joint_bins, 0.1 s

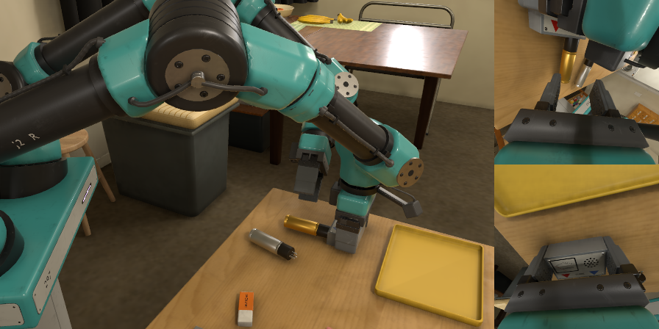R joints -2 59 75 154 -51 51, 714 -114 16, -1 0 -100, -52 -85 0, 80. L joints -16 58 78 30 60 -25, 634 -55 75, -30 -65 -70, -31 -63 71, 50. Camera 456 -765 529, 7 88 -48, 100 -8 0

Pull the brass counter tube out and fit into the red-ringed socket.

128 128 126 132 124 124 184 128 128 128 128 128 128 136
